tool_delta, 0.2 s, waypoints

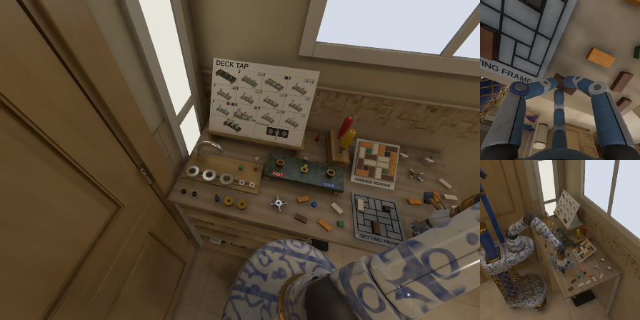R 626 703 211, -1 100 1, 95 1 -31, 14, tips 0 -14 145, 14 7 146, -14 6 146. Base. Camera 752, 0 80 60, 100 0 0

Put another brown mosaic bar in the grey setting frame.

R494466491499500497486t500500500i494498497m505499498 B500500500
